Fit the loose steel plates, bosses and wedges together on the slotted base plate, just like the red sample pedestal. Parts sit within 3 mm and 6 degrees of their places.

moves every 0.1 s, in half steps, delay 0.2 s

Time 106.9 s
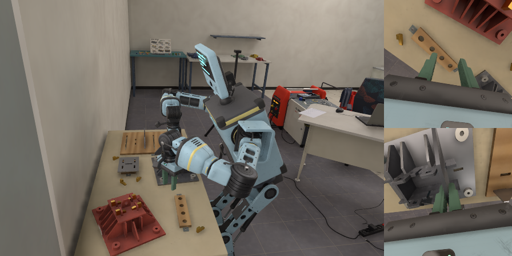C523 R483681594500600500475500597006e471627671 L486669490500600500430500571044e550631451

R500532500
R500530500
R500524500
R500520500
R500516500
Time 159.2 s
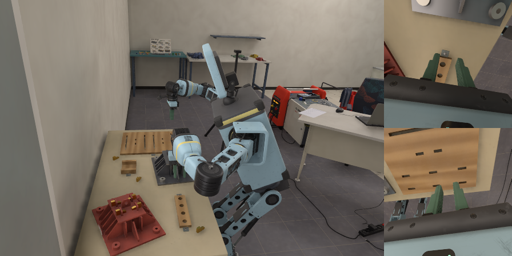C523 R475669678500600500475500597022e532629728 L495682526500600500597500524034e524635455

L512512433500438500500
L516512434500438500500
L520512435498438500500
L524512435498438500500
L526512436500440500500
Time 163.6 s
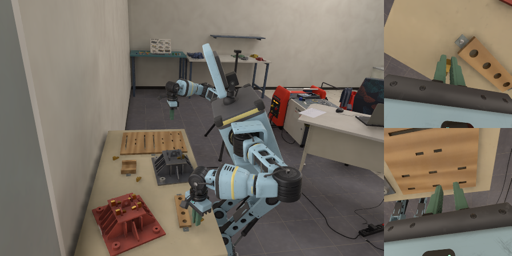C523 R475669678500600500475500597022e532629728 L514695469500600500442500582009e588630446

L470484578500564498500
L470484578500564500500
L468484575500564500500
L468486577500564500500
L468486577502562500500
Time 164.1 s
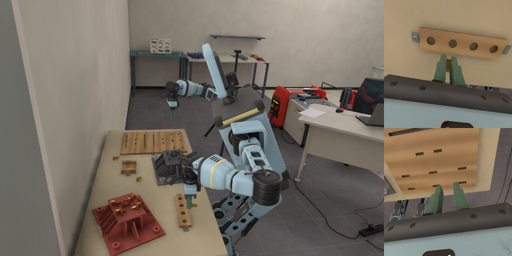C523 R475669678500600500475500597022e532629728 L505690491500600499505501600009e563633443

L470484574502562500500
L471484570500564500500e411502522
L476488565500562500500e418498526
L479488559500560500500e431498524
L487486571500554500500
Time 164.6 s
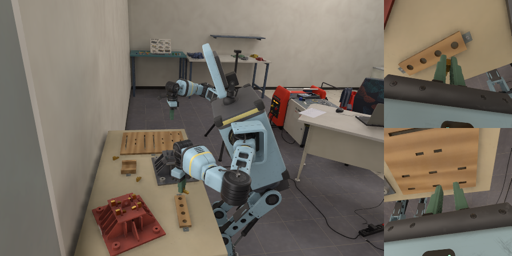C523 R475669678500600500475500597022e532629728 L497686511500600500561500579009e538635448

L492482586500546500500
L499484583500548500500
L505486574500554500500
L508488569502558500500e438492548
L510486569502562500500e439492554
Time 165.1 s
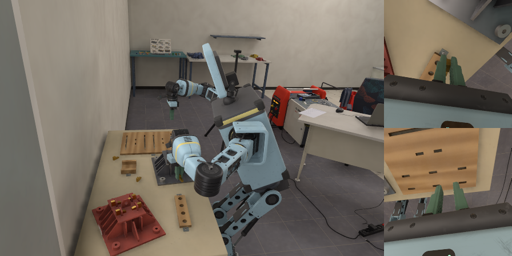C523 R475669678500600500475500597022e532629728 L495683530500600499590500544009e520635457

L511486573500562500500e439492558
L510486579500562500500e436488570
L508486579500564498500
L509486575500564498500
L510486569500562500500
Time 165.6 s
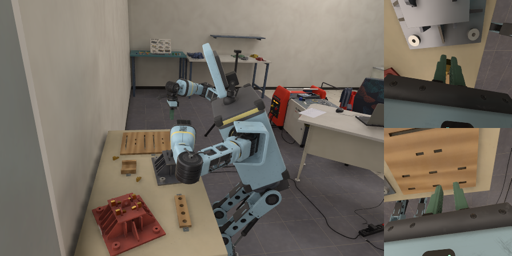C523 R475669678500600500475500597022e532629728 L498679550499600500599501487009e503633473

L510490567502562500500
L510492579502562500500
L510494589500560500500
L510496589500560502500
L512500581502562500500e478494586
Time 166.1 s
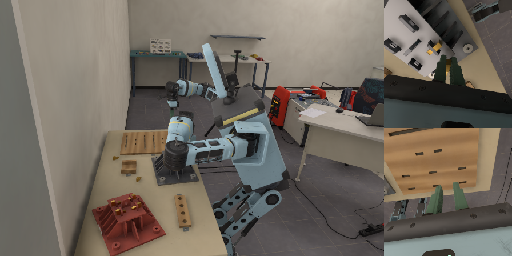C523 R475669678500600500475500597022e532629728 L500676570500600500574500432009e490632494

L511504565502556500500
L508508548500544500500
L503522531500526500500
L501536516
L501526504
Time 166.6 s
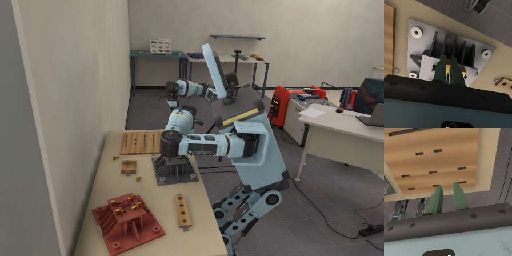C523 R475669678500600500475500597022e532630728 L503676590500600499529500404009e484632516

L500508500
hold
hold
L494506497
L491512496502500498500
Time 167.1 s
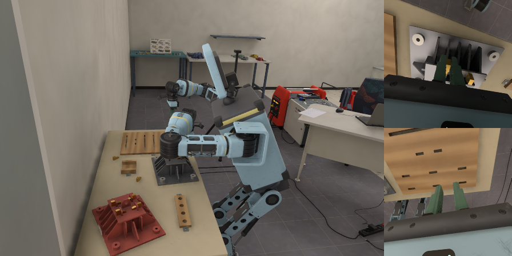C523 R475669678500600500475500597022e532630728 L503681592500600500526500403009e484635518

L487510496
L485504495
L482500497
L481500494
L481500494
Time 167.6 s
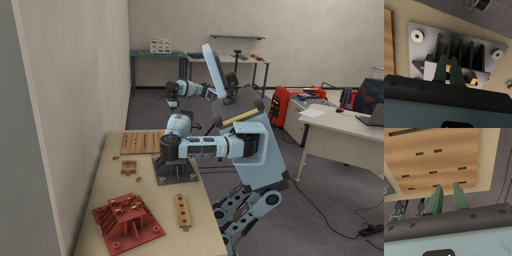C523 R475669678500600500475500597022e532630728 L500683592501600501526501403009e484637516

L481500494
hold
L496500499
L500500500
hold
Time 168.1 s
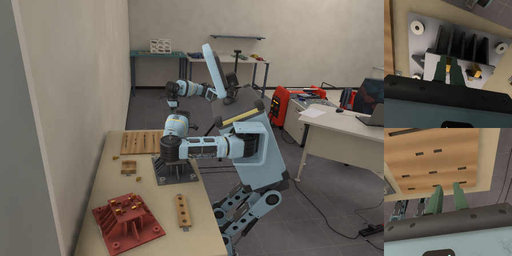C523 R475669678500600500475500597022e532630728 L496683590501600501526501403009e485637514

L502500500500500500515
hold
L500500500
hold
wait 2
L498474498
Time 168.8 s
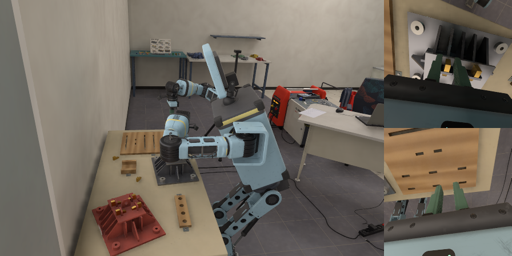C523 R475669678500600500475500597022e532630728 L496683590501600501526501403024e485637514

L495450495500498500500
L487456492500480500500
L482474489500460500500
L475484481500446500500e504482478
L470486476500440500510
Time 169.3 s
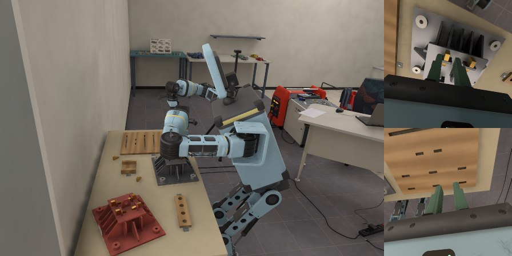C523 R475669678500600500475500597022e532630728 L494675589501600501536501407024e485633513

L468490476500438500500
L470494476500436500500
L473498479500438500500
L475498481500438500500
L473500481500438500500
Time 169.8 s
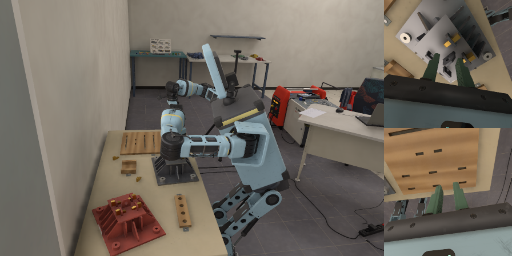C523 R475669678500600500475500597022e532630728 L486672583500600501581501442034e486630506

L471500479500438500500e508488481
L473500479500438500500e508488481
L475500479500438500500
L477504480498438500500
L475502481500438500500
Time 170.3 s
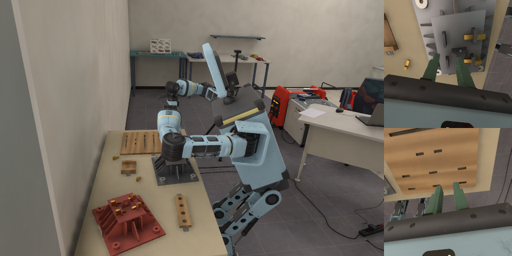C523 R475669678500600500475500597022e532629728 L479672578500600501600500497034e488628501

L469506478500438502500
L465512471500440500500
L457520466500440500500
L454528463500438500500e508506479
L465524471500438500500
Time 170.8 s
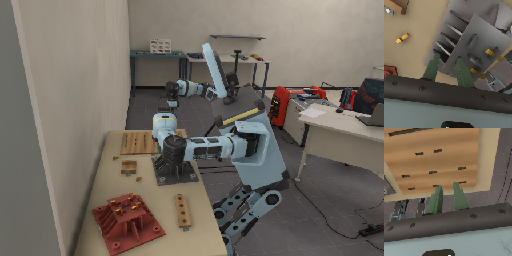C523 R475669678500600500475500597022e532629728 L470674571500600501584500554034e489629497

L475514481500438502500
L479512484500438502500
L479514482500438500500
L477516482500438500500
L475516481500438500500e504504491
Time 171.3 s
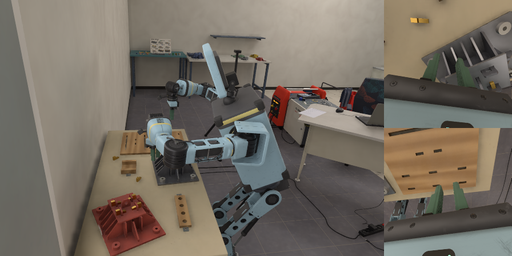C523 R475669678500600500475500597022e532629728 L462680564499600500539500592034e491631493

L473518479502438500500e504502491
L473518479500438502500
L472518477500438502500
L472518477500438500500
L472518477500438500500
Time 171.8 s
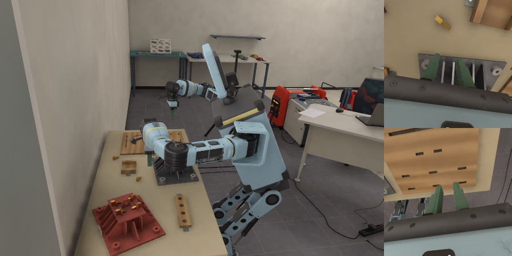C523 R475669678500600500475500597022e532629728 L455684559499600500481500598034e491633491

L471518479502440500500
L471520479502438502500e503504494
L472520477500438502500
L472518477500440500500
L473518479500442500500
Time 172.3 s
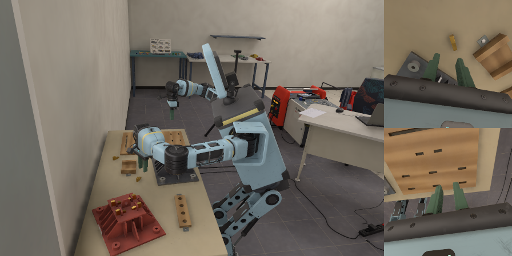C523 R475669678500600500475500597022e532629728 L446690552500600500425500566034e492636490

L477514482500450502500
L482512487500462502500
L489506492500480500500
L496502499500494500500
hold
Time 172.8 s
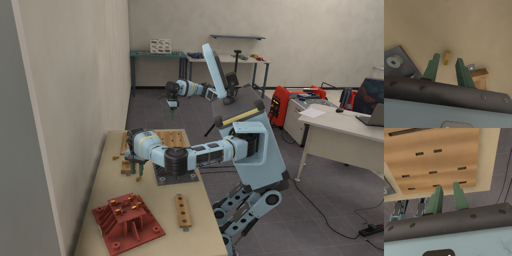C523 R475669678500600500475500597022e532629728 L441694548500600500405500531034e492639490

hold
L502514500
L504530499
L504538499500498500500e502512498
L502536498e500510500
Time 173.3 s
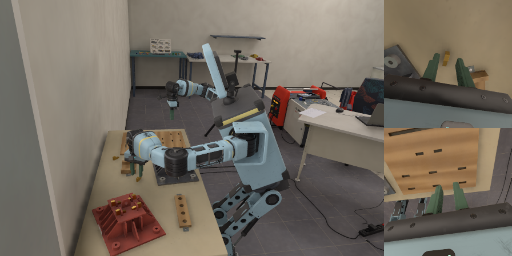C523 R475669678500600500475500597022e532629728 L441696548500600500405500531034e492639490

L500528500
L500522500
L500510500
hold
hold
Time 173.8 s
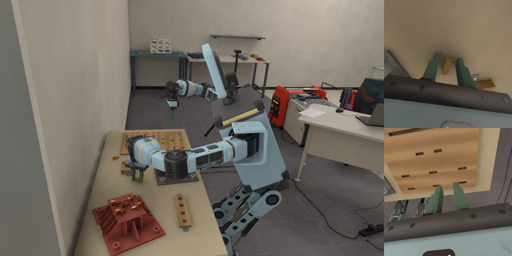C523 R475669678500600500475500597022e532630728 L441704548500600500404500530034e492643490

L500500500500500500466
hold
hold
hold
hold
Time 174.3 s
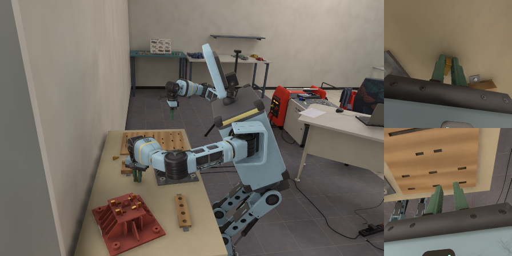C523 R475669678500600500475500597022e532630728 L441704548500600500404500530009e492643490

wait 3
L502474502
L507446507500504500500
L518442515500518500500
L530454524500536498500
L543456532500550498500e500476498
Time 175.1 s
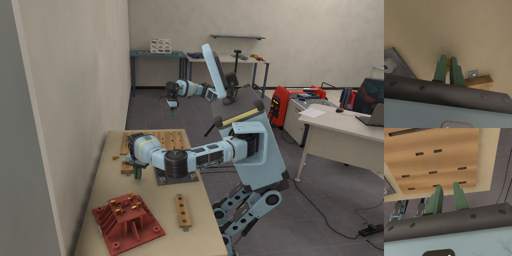C523 R475669678500600500475500597022e532630728 L442698549500600500405500531009e492641490

L553454542500556500500e497472504
L557454545500560500500e497476506
L557456543500560498500e494480513
L550460540500560498500e493480515
L543466534500558498500
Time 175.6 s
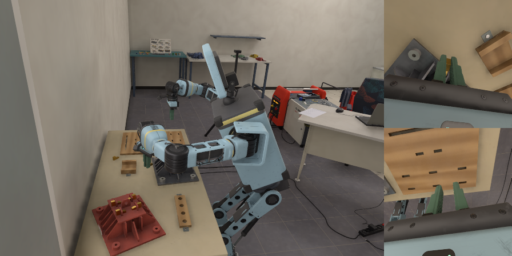C523 R475669678500600500475500597022e532629728 L454686558499600500429499570009e492634490

L536472527500544500500
L529478521500530500500
L525488519500522498500
L523498518500514498500
L516518513500508500500
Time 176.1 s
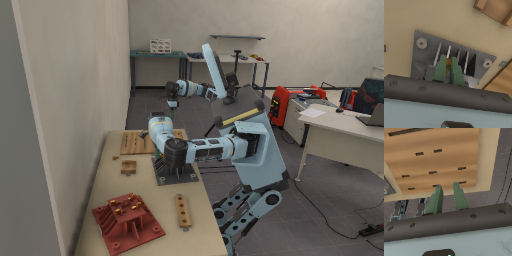C523 R475669678500600500475500597022e532629728 L465677566499600500468500595009e491630493

L507532505
L502524500
hold
hold
L504508501
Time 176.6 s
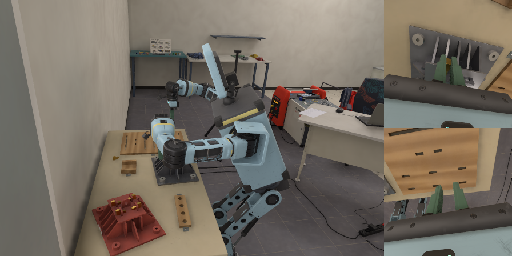C523 R475669678500600500475500597022e532629728 L469681569500600500475500597009e490632494

L508516499500498500500
L512512502
L513502504
L517500505
L519500506
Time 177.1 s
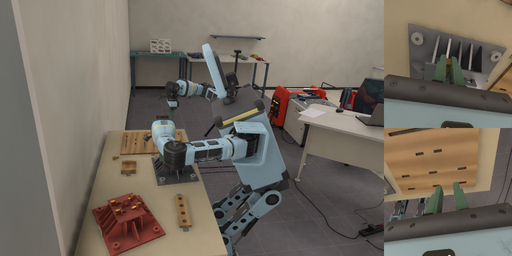C523 R475669678500600500475500597022e532629728 L471683569500600500474500597009e490634494

L519500506
L519500506
L512500502
hold
L500500500
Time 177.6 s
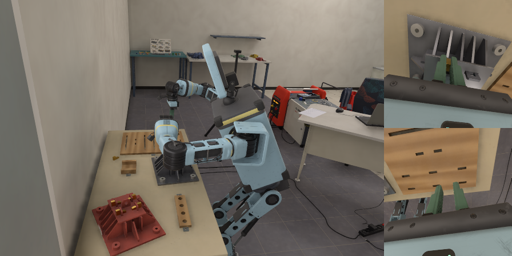C523 R475669678500600500475500597022e532629728 L475683570499600500474500597009e490634494

hold
L500500500500500500515
hold
hold
hold
hold
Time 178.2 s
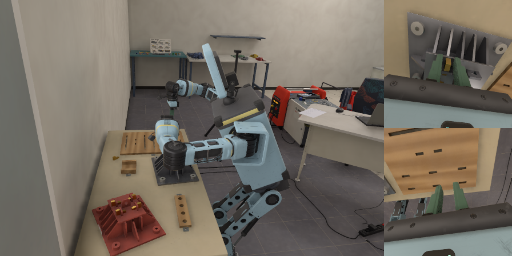C523 R475669678500600500475500597022e532629728 L476683570500600500474500597024e490634494

hold
L500472502e500478502
L500442502
L500434502
L502446500
L500468500
hold
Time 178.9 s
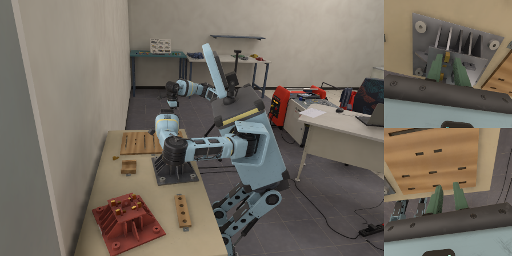C523 R475669678500600500475500597022e532629728 L476672571499600500474500597024e490627495

hold
L500500500
hold
B501497500
B504492500
B507486500
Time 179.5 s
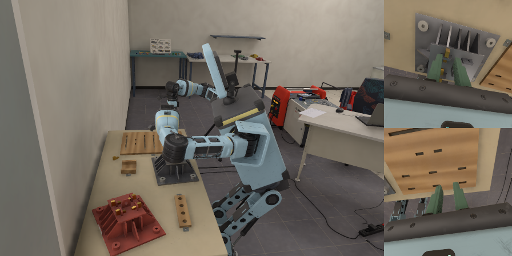C523 R475669678500600500475500597022e532629728 L476669570500600500474500597024e490626495

L497500504 B509481500
B511476500
B513472500
B515469501
B516467501
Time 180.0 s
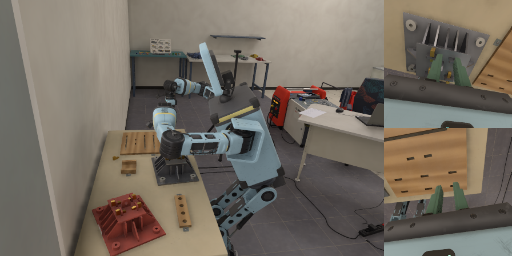C523 R470669689500600500475500597022e527629739 L471669582499600500474500597024e485626506

B516466500
B516465500
B516465500
B516466500
B515468500
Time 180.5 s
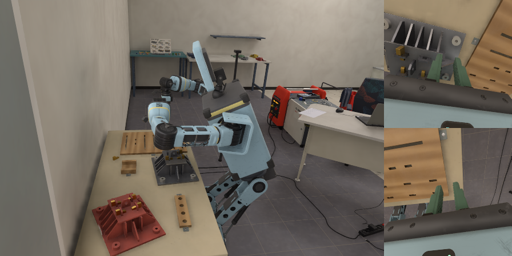C523 R461669706500600500474500597022e520629754 L463669599500600500474500597024e478626521

B514472500
B512476500
B509480500
B507484500
B505490500
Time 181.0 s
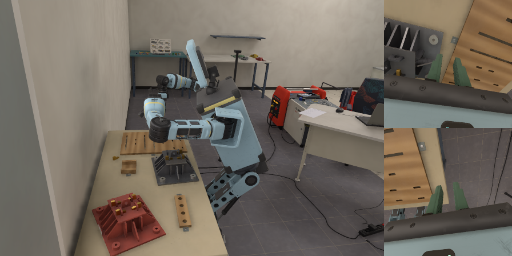C523 R454669722500600499474500597022e512629771 L455669615500600500474500597024e470626538

B502496500
hold
hold
hold
hold
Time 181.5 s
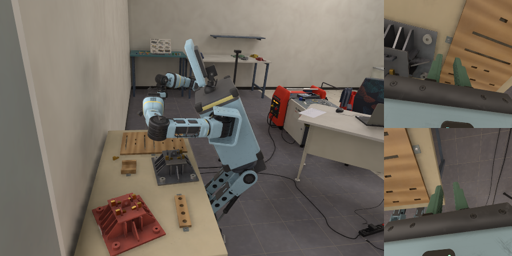C523 R452669726500600500474500597022e510629776 L454669618500600500474500597024e468626543

hold
hold
L477510490500492500510
L450522483500484500500
L431530475500478500500
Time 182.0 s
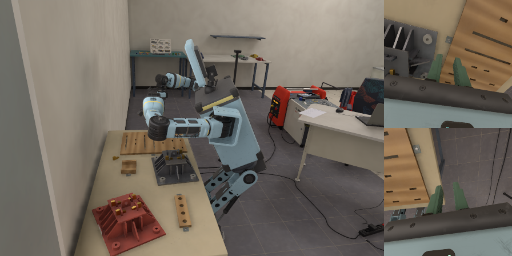C523 R452669726500600500474500597022e510629776 L453669618499600500473500596026e468626543

L422534472500472500500
L418536471500470502500
L416536470500472502500
L416536469500472500500e496510509
L416536469500472502500
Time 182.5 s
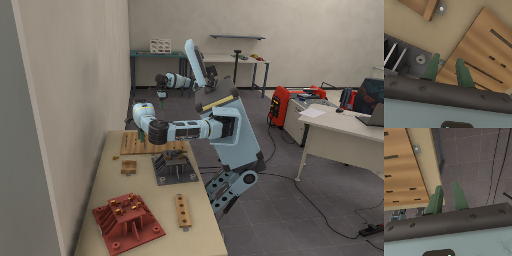C523 R452669726500600500474500597022e510629776 L433678611500600500451500587034e468631542

L416534470500472502500
L416536472500472502500
L416534470500472502500
L422534472500472502500
L435528478500476502500
